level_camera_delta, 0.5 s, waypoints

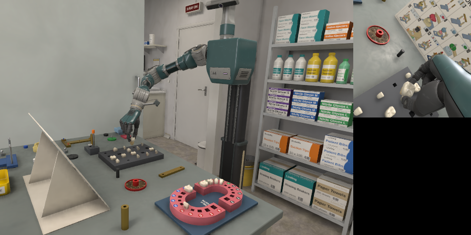R -202 332 1039, 0 100 -1, -39 -1 -92, 14, tips 15 26 124, 15 66 125, 7 44 64, -10 41 57, -21 41 52. Base. Camera 459, 1 21 98, 100 -4 0

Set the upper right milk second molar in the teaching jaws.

R487491478499483500486t501509498i502492498m500501499r499503498l500500500 B501500500
